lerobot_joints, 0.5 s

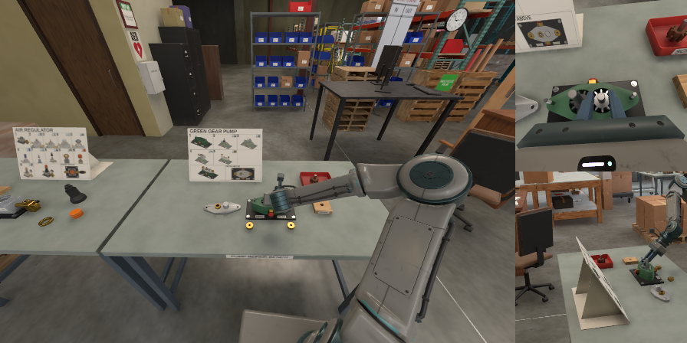R joints 40 47 75 131 -118 52 -74, 567 135 77, 70 7 -71, 9 -100 0, 25. Torso joints 483. Camera 10 159 649, 80 8 -60, 10 -99 0
{"j1.pos": 40.2, "j2.pos": 47.3, "j3.pos": 75.3, "j4.pos": 130.6, "j5.pos": -117.8, "j6.pos": 52.3, "j7.pos": -74.4, "grip.pos": 23, "t1.pos": 483.4}

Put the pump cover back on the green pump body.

{"j1.pos": 44.9, "j2.pos": 40.0, "j3.pos": 83.8, "j4.pos": 131.1, "j5.pos": -106.7, "j6.pos": 50.4, "j7.pos": -78.9, "grip.pos": 23, "t1.pos": 483.1}
